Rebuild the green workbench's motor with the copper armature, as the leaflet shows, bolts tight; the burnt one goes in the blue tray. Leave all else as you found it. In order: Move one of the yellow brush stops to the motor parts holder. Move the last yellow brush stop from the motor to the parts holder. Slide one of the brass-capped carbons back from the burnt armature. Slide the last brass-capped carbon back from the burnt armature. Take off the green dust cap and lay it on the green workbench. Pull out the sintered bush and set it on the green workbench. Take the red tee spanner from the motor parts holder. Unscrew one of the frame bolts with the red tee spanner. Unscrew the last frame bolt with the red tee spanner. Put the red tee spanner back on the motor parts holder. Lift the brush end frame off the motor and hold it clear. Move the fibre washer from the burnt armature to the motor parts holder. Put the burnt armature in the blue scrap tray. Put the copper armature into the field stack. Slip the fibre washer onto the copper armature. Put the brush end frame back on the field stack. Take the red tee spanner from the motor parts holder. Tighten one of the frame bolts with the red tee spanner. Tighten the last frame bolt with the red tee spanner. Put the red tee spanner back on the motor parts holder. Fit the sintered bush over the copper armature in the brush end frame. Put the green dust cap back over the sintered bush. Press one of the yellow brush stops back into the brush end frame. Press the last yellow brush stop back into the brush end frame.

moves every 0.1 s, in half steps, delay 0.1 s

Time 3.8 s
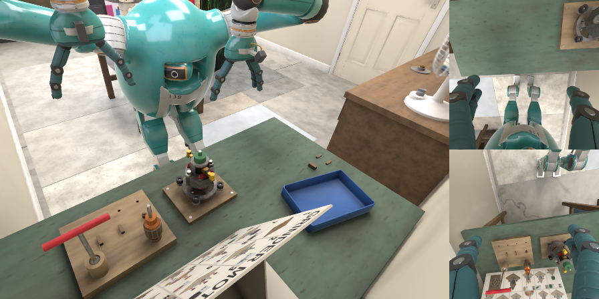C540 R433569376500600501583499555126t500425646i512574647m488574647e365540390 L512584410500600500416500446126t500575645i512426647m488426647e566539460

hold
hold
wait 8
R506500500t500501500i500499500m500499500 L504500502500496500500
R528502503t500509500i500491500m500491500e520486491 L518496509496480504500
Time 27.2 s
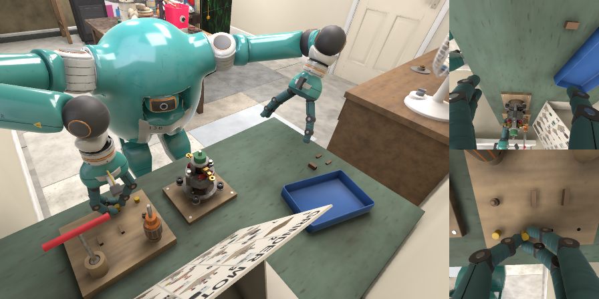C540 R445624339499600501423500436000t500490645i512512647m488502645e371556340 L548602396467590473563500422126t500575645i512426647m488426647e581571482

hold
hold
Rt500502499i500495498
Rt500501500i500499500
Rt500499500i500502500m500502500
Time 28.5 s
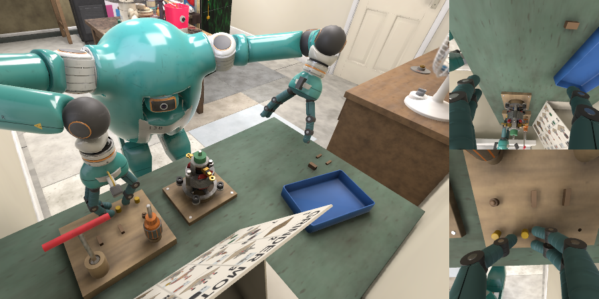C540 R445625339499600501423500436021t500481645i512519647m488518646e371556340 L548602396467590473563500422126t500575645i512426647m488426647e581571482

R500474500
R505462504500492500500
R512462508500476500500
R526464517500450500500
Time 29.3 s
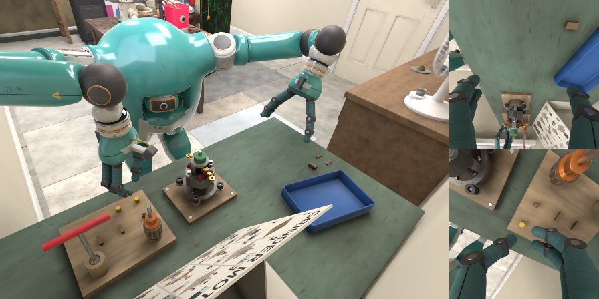C540 R454611345499600501477501403021t500480645i512520647m488518646e378552339 L548602396467590473563500422126t500575645i512426647m488426647e581571482

R554460535501392498500e558490490
R554460535500392500500e562490491
R554460535500392500500e563486496
R554458535498392499500
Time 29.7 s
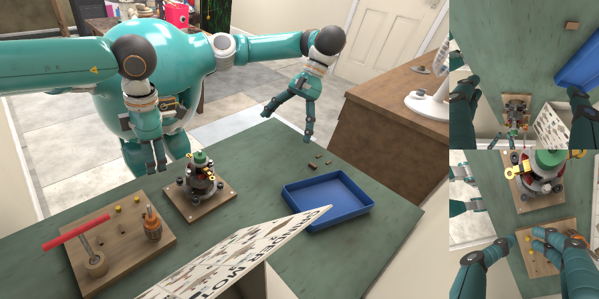C540 R466602353499600501556501417021t500480645i512520647m488518646e391549337 L548602396467590473563500422126t500575645i512426647m488426647e581571481

R554458535499392497500
R554464535501392498500
R554468535500392500500e566498503
R554484535498394499500e566502505
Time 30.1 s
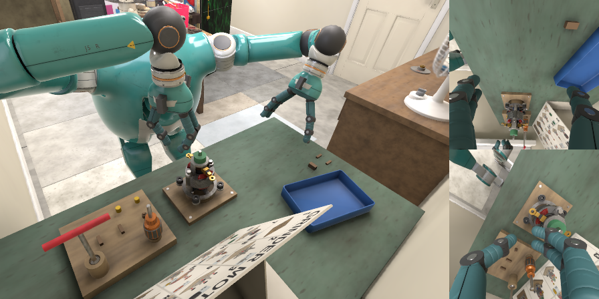C540 R478593361500600501599500484021t500480645i512520647m488518646e406548336 L548602396467591473563500422126t500575645i512426647m488426647e581571481

R552506532498396499500e564512505
R544520527500410500500
R533522522500434500500
R521518513500460500500
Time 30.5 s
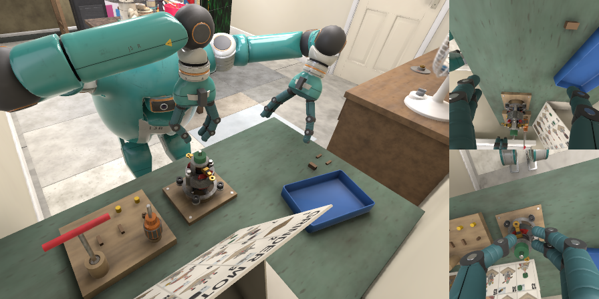C540 R488594367500600501585500553021t500480645i512520647m488518646e420550338 L548602396467590473563500422126t500575645i512426647m488426647e581572481

R509508505500482500500
hold
hold
R499522497499500497500t500495500i500504500m500505500
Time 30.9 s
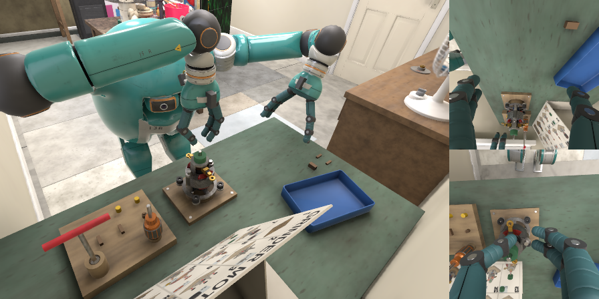C540 R490596369499600500577500564021t500480645i512520647m488518646e424552338 L548602396467590473563500422126t500575645i512426647m488426647e581571481

R497540495t500493500i500507500m500508500
R497538495i500506500m500507500
R500526500t500496500
R496514505
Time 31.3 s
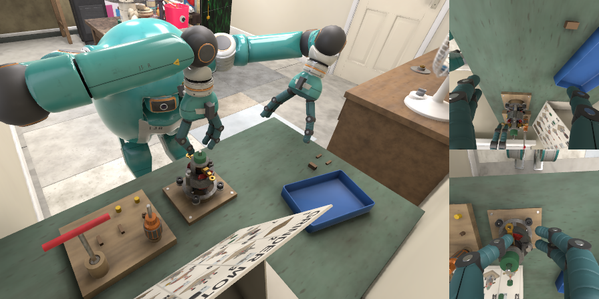C540 R490603368500600500577500564034t500474645i512525647m488525646e423555336 L548602396467590473563500422126t500575645i512426647m488426647e581571482

R493504508
R490500509
R492498510
R496480507e497486503
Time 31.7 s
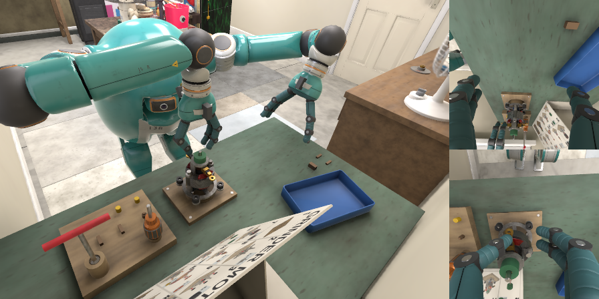C540 R488604370500600500577500564035t500473645i512526647m488526647e422556336 L548602396467590473563500422126t500575645i512426647m488426647e581571482

R501460498e499474508
R514448484
R526446467
R536456455
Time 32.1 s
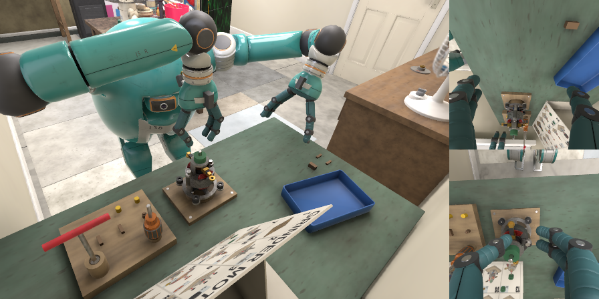C540 R490595368501600500577500564036t500473645i512526647m488526647e422552337 L548602396467590473563499422126t500575645i512426647m488426647e581571482

R543476449
R539506452
R532534460
R524552472
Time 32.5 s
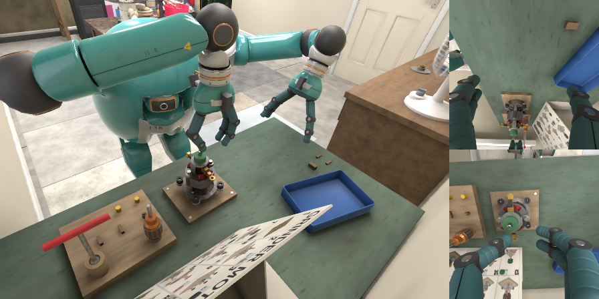C540 R499592357500600500577500564036t500473645i512526647m488526647e428552339 L548602396467590473563500422126t500575645i512426647m488426647e581571482

R514558484e503526492
R504546493e496514494
R501528498e495508496
R504512495e503506499
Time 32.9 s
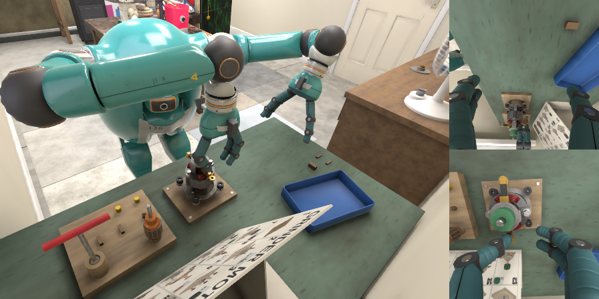C540 R501603354500600500577500564036t500473645i512526647m488526647e429557338 L548602396467590473563500422126t500575645i512426647m488426647e581571482

R508504490
R510500489
R508498490
R504482495
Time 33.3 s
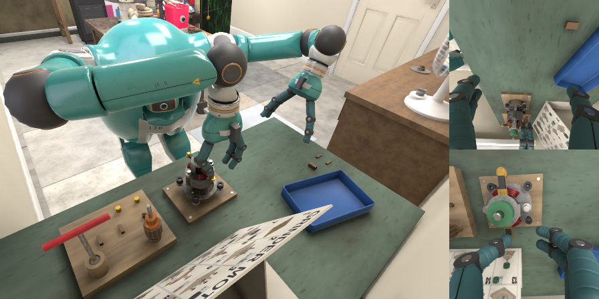C540 R503604352500600500577500564036t500473645i512526647m488526647e430558338 L548602396467590473563500422126t500575645i512426647m488426647e581571482

R498466499
R488454504
R474452508
R459460516
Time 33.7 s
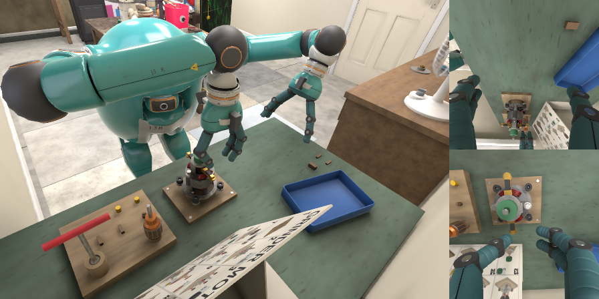C540 R502597352500600500577500564036t500473645i512526647m488526647e430555339 L548602396467590473563500422126t500575645i512426647m488426647e581571482

R449470519
R452478516
R465484511
R483492507
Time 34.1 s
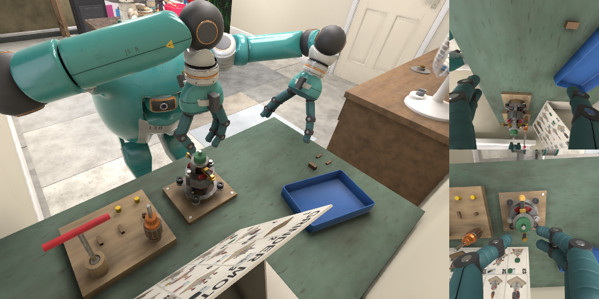C540 R491590356501600500577500564036t500473645i512526647m488526647e422552337 L548602396467590473563500422126t500575645i512426647m488426647e581571482

R495498503
hold
hold
R502516501e496502499 L484504486496500505500
R502532501e497508497 L464508469489500513500
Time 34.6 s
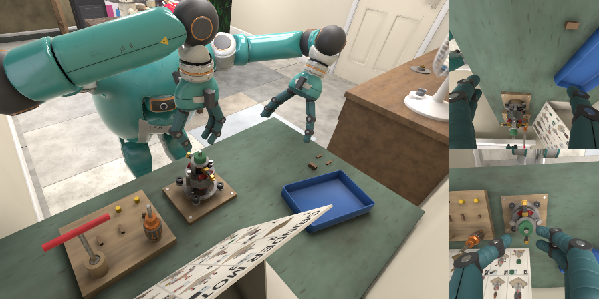C540 R490589356501600500577500564036t500473645i512526647m488526647e420551337 L548602396467590473563500422126t500575645i512426647m488426647e581571482

R500536500 L445514450482500521500
R500534500 L431518436476500528500
R500530500 L421520427475500532500
R500524500 L416522423471500535500
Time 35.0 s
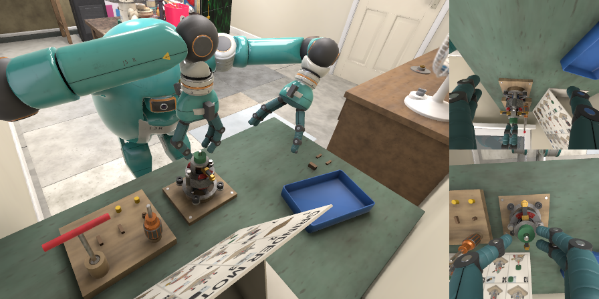C540 R490595357500600500577500564036t500473645i512526647m488526647e419554336 L538604387457583464563500423126t500575645i512426647m488426647e582577477

R500514500 L412524422471500535500
L414524422472500533500
R500500500 L419526428476500528500
L427528435483500520500
